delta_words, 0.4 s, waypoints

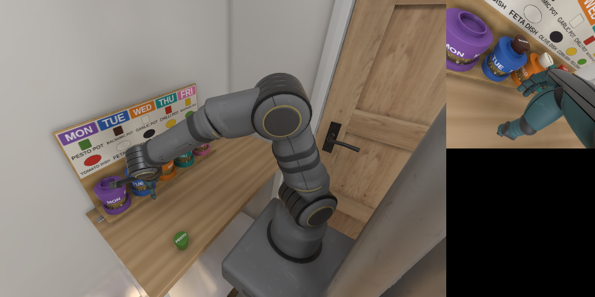R -227 468 451, -1 100 1, -26 -1 96, 61, tips 13 3 105, 18 76 105, 4 76 105. Base. Camera 1486, -1 58 82, 100 2 0

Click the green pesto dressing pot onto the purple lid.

R right 85 down 73 near 109 tipaway 0 close 1t500499500i500500500m500500500 B500500500
